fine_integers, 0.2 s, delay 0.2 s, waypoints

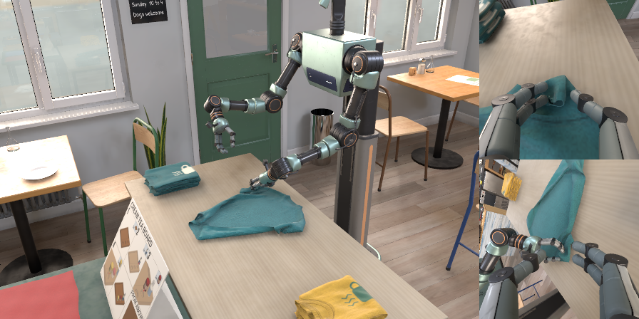R 558 -100 196, 1 73 -69, 47 -61 -64, 40, tips 0 -29 146, 12 28 147, -12 28 147. L 461 14 25, 11 -72 -69, -99 1 -17, 34, tips 0 26 146, 12 -25 146, -12 -25 147. Base. Camera 1286 1631 1035, -37 -82 -43, -90 43 -4
55812,-10005,19630,-22751,-5660,-2597,4016,0,-2918,14582,1152,2808,14690,-1151,2808,14695,46122,1410,2452,17210,-18685,9007,3420,0,2610,14555,1151,-2547,14643,-1152,-2494,14680,0,0,0

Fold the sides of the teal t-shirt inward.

55783,-10079,19639,-22676,-5638,-2575,4031,0,-2929,14579,1152,2820,14684,-1151,2820,14689,46303,1324,2452,17289,-18682,9184,0,0,159,13679,1152,-612,14114,-1151,-530,14109,14,39,-3
